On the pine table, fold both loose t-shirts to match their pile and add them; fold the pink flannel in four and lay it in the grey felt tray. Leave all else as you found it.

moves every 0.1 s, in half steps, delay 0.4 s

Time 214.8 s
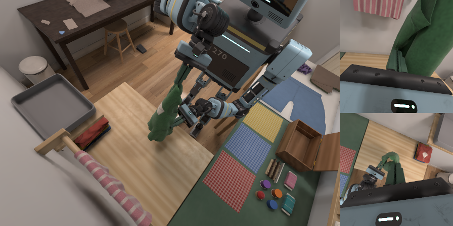C561 R521608340466585460406470517003e508586428 L523668324418503443443500582002e638695372

B494504500
B495504500
B496503500
B497503500
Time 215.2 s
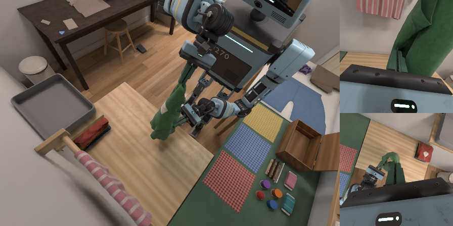C561 R525608341466585460406470517003e512586429 L527668325418503443443500582002e641695373

B497502500
B498502500
hold
hold
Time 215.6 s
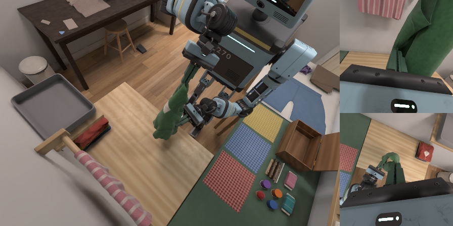C561 R527608341466585460406470517003e514586429 L529668325418503443443500582002e644695373

hold
hold
hold
hold
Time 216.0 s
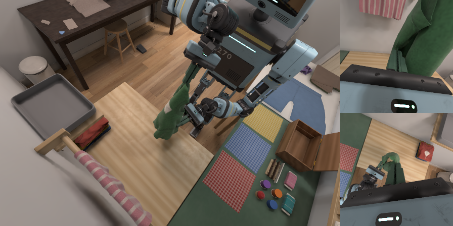C561 R528608341466585460406470517003e515586429 L530668325418503443443500582002e645695374

hold
hold
hold
hold
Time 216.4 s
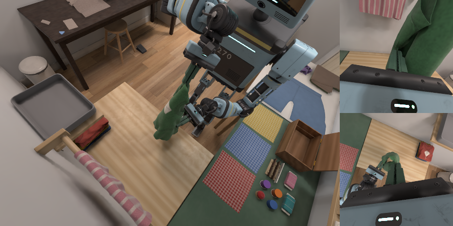C561 R528608341466585460406470517003e515586429 L530668325418503443443500582002e644695374

hold
hold
hold
hold
hold
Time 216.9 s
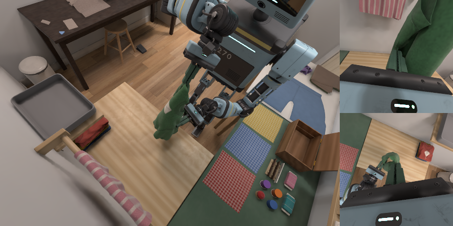C561 R528608341466585460406470517003e515586429 L530668325418503443443500582002e644695374

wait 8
R499502506500496503500 L506496498496502495500
R498502511501492504500 L513490498494506489500
R495504516500488507500 L519486495491510484500
R496506518500484507500 L524484495488510481500
R496506521500484507500 L525484493487512480500
R495506524502482509500 L528480494487514477500
R495508524502482509500 L531480494486514475500
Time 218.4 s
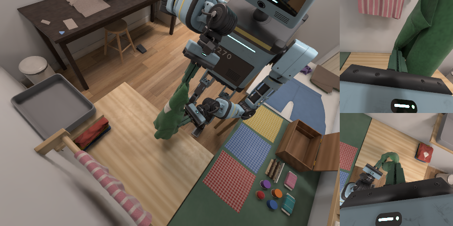C561 R527609343465584458406467512003e512587432 L533667325416507446446508584002e648694367

R498508524500482510500 L532480496485514474500
R501508522500482510500 L535480496485512477500
R504510522502482509500 L538480497486512478500
R511514524502482509500 L540482500487512477500
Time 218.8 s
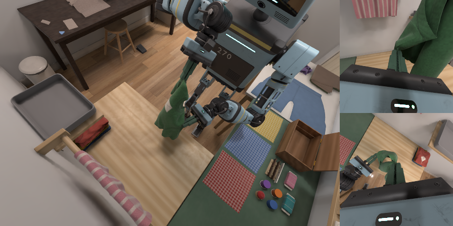C561 R526610348466582454408461500003e508588437 L539663324414516453457524587002e656687352

R516516528502482509500 L546480505487512477500
R520520533502484509500 L557478509489512478500
R525522536502484509500e488502524 L562476513487512480500
R529526538502484509500 L567476515487512480500
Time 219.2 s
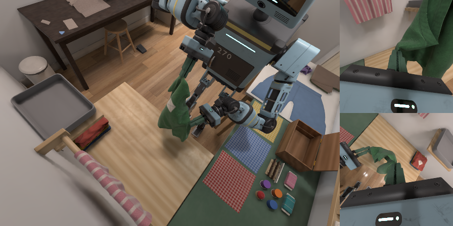C561 R527613353467580449412455487003e504590442 L547659323413527458470540587002e663679340

R530528540502482509500 L568476516486512478500
R530534540502482509500 L566478518487512477500
R528534537500484507500 L562480518489512478500
R521534531500484507500 L552484518489512478500
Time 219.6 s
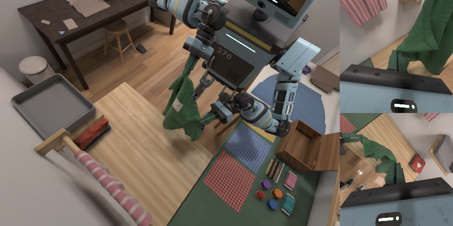C561 R532617360468578446417449476003e501591448 L560654326415537462485552584002e673670332

R514534525502484509500 L543490517487512480500
R509536521502482509500 L532492516486512478500
R503540518502482509500 L524494515486512475500
R499542518502482509500e488518524 L520496513486514475500
